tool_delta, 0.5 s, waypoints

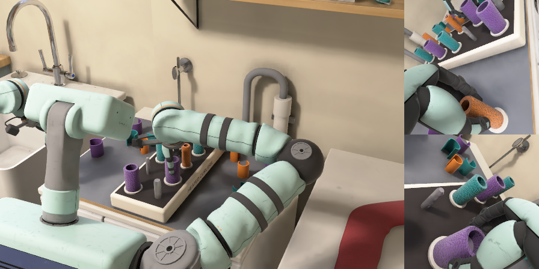R -81 640 944, 2 100 0, 1 0 100, 34, tips 13 15 105, 18 62 105, 3 60 106. L -365 632 981, -1 100 -1, -97 -1 -26, 16, tips 12 -24 104, 18 -53 105, 4 -53 104. Base. Camera 1591, 0 50 86, 100 1 0

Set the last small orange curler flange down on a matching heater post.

R490492463500501488508t500496500i500504500m500505500 L526404455501499476487t501494499i499506498m501500500 B500500500
